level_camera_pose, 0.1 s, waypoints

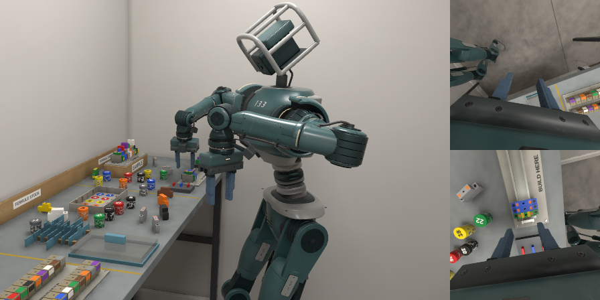R -144 495 1810, 3 99 17, 98 0 -18, 50. L 4 377 1086, 1 100 0, -76 1 -65, 50. Base. Camera 1457, 1 23 97, 100 -4 0
R464624702503599517598500482050 L501594522501600500424501435050 B500500500

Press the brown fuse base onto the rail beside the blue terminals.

R459624686503599516598500483050 L501594522501600499424500435050 B501500500
